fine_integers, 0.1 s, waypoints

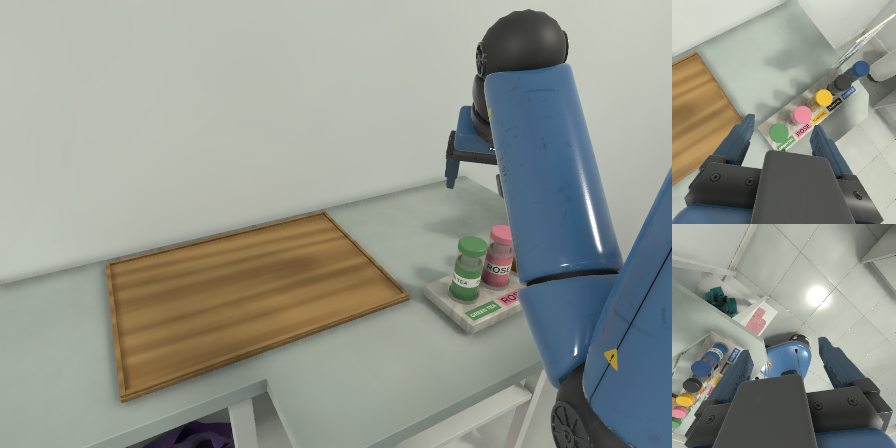R 637 -213 205, 0 0 -100, -17 -99 0, 94. L 465 230 221, 55 -12 -83, -22 -98 0, 80. Base. Camera -103 397 475, 86 6 -51, 8 -100 1
63679,-21321,20536,-31299,2682,-27,9400,46489,23019,22109,29261,-3250,8982,8019,0,0,0

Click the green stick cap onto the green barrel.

done
